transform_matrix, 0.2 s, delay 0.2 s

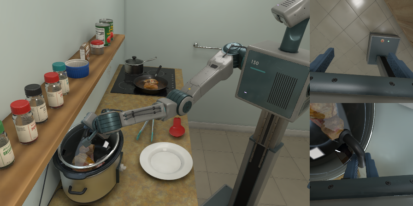R 815 -399 276, -2 -81 -59, 53 -51 68, 14. L 452 378 319, 0 0 -100, 0 -100 0, 110. Camera 1176 352 873, -60 -62 -50, -74 67 6
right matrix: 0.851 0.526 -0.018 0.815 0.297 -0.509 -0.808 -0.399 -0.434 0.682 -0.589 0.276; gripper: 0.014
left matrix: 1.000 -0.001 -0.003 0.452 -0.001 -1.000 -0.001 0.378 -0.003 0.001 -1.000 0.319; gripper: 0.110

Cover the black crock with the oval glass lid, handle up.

right matrix: 0.850 0.527 -0.018 0.817 0.298 -0.508 -0.808 -0.399 -0.435 0.681 -0.589 0.261; gripper: 0.046
left matrix: 1.000 0.000 -0.001 0.451 0.000 -1.000 -0.001 0.379 -0.001 0.001 -1.000 0.320
